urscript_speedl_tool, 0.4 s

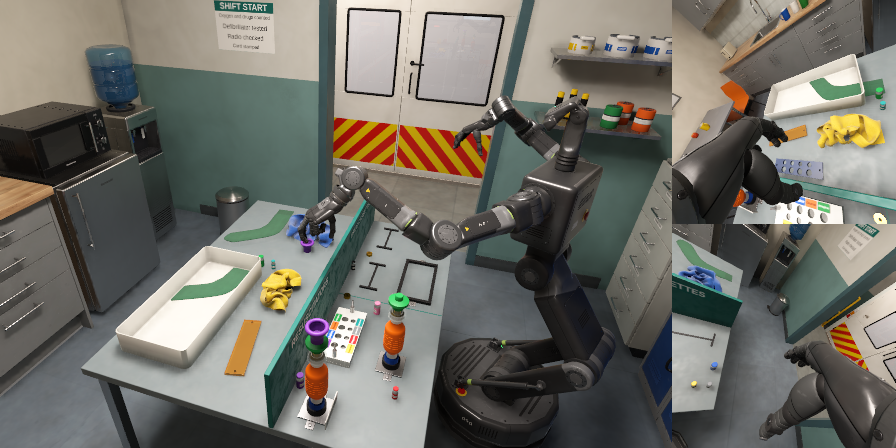R 572 617 1711, 0 100 0, -71 0 70, 96, tips 15 -12 123, 21 106 124, 4 106 125, -13 107 122, -28 104 102. L -36 699 1125, 0 100 1, 97 0 25, 66, tips 15 -7 124, 24 -87 126, 6 -87 125, -10 -40 66, -21 -39 59. Base. Camera 1009, 1 50 86, 100 -3 0

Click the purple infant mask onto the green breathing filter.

speedl(in_tool([-0.001, -0.001, 0.000, 0.00, 0.00, 0.00]), a=5) # right
rq_move(0) # right
set_thumb([0.000, 0.000, 0.000]) # right
set_index([0.000, 0.000, 0.000]) # right
set_middle([0.000, 0.000, 0.000]) # right
set_ring([0.000, 0.000, 0.000]) # right
set_little([0.000, 0.000, 0.000]) # right
speedl(in_tool([0.000, 0.002, -0.001, 0.00, 0.00, 0.00]), a=5) # left
rq_move(81) # left
set_thumb([0.000, 0.000, 0.000]) # left
set_index([0.000, 0.000, 0.000]) # left
set_middle([0.000, 0.000, 0.000]) # left
set_ring([0.000, 0.000, 0.000]) # left
set_little([0.000, 0.000, 0.000]) # left
set_base([0.003, 0.173, -0.629])
